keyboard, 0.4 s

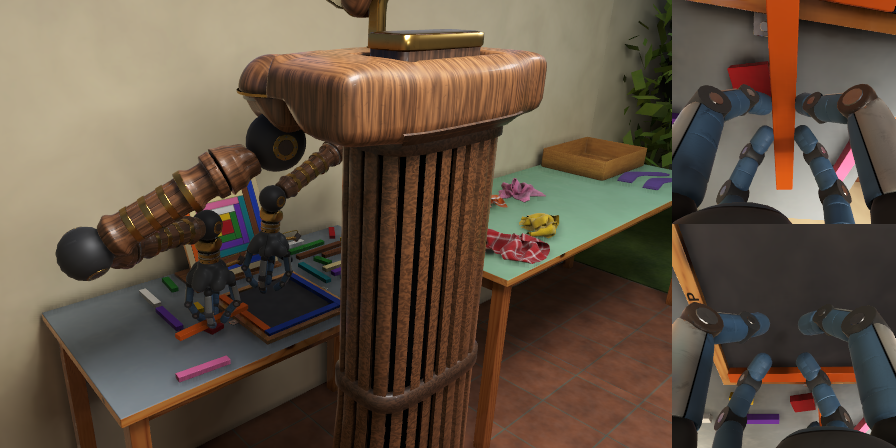R -211 852 1656, -9 99 -7, -9 -8 -99, 48, tips 0 -34 178, 33 0 178, 0 34 179, -34 0 179. L -336 851 1444, 0 100 0, 100 0 6, 35, tips 0 27 179, 28 -1 178, 1 -27 178, -27 1 178. Base. Camera 1715, 1 36 93, 100 -1 0

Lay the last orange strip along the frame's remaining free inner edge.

R> d53 w83 i1 l1 x1 L> d35 f4 w89 e3 x15 thumb 0 0 -1 index 0 1 0 middle -1 0 0 ring 1 -1 -1
